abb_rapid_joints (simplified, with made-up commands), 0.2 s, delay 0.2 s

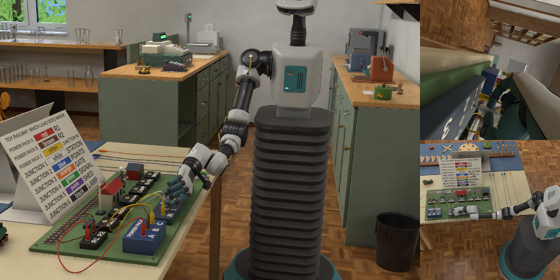R joints 40 6 53 -23 -22 -43, 731 -368 824, 52 -73 -45, 81 58 1, 0, tips 18 35 106, 20 56 108, 7 45 63, -11 43 55, -22 42 51. Torso joints 294. Base. Camera 2112 40 1416, -95 -18 -26, -19 98 2
MoveAbsJ [40.3,5.8,52.7,-23.4,-22.0,-42.9], v10, fine, tool0;
g_MoveTo 0.3;
Set_thumb [18.2,34.9,106.4];
Set_index [20.3,55.6,108.1];
Set_middle [6.6,44.8,62.6];
Set_ring [-10.5,43.4,55.4];
Set_little [-21.9,41.8,50.6];
Set_torso [293.6];
Set_base [0.0,0.0,0.0];

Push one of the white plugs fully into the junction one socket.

MoveAbsJ [39.2,5.5,53.9,-24.1,-22.2,-42.4], v40, fine, tool0;
g_MoveTo 0.0;
Set_thumb [21.3,52.0,96.4];
Set_index [22.6,39.6,96.1];
Set_middle [6.6,44.7,62.9];
Set_ring [-10.8,43.6,55.0];
Set_little [-21.3,41.8,51.0];
Set_base [0.1,0.0,0.0];
